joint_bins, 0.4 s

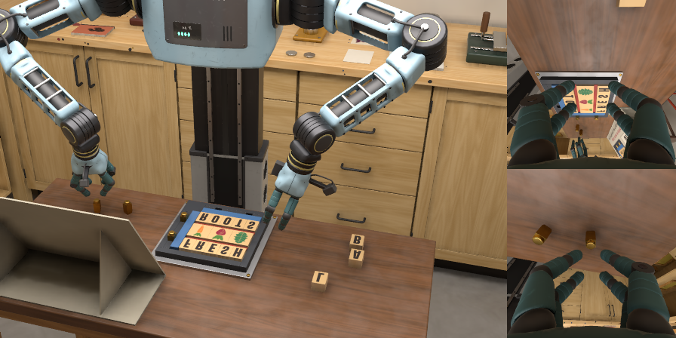R joints 52 67 -100 121 -113 76 -44, 230 -268 67, -33 -9 -94, 23 -97 1, 24, tips 19 -20 131, 19 20 131, -19 20 131, -19 -19 131. L joints 77 72 -111 120 -97 51 41, 349 214 130, -2 -31 -95, 100 -9 1, 45, tips 19 31 131, 19 -31 131, -19 -31 131, -19 31 131. Torso joints 910. Base. Camera 1584 391 991, -84 -16 -51, -19 98 0

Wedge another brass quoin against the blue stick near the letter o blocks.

122 119 126 116 124 122 127 54 128 128 128 128 128 128 128 128 128 128 128 128 128 128 128 128 128 128 128 104 128 128 128 128 128 128 128 128 128 128 128 128 128 128 128 128
